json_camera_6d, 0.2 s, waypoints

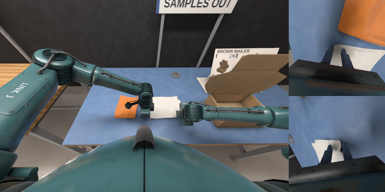R 221 110 568, 17 22 96, 0 97 -23, 30. L 4 118 570, -1 66 75, 1 -75 66, 29. Base. Head 0 49. Camera 526, 0 -66 -75
{"right": {"position": [0.221, 0.110, 0.568], "rotation": [0.986, -0.034, -0.163, -0.004, 0.974, -0.227], "gripper": 0.030}, "left": {"position": [0.004, 0.118, 0.570], "rotation": [-1.000, -0.008, 0.000, 0.006, -0.755, 0.656], "gripper": 0.029}, "base": [0.000, 0.000, 0.000], "head": [-0.001, 0.848]}

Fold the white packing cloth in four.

{"right": {"position": [0.212, 0.066, 0.528], "rotation": [0.975, -0.224, 0.011, 0.216, 0.924, -0.315], "gripper": 0.042}, "left": {"position": [0.011, 0.090, 0.537], "rotation": [-0.972, 0.176, -0.153, -0.233, -0.738, 0.634], "gripper": 0.040}, "base": [0.000, 0.000, 0.000], "head": [-0.001, 0.847]}
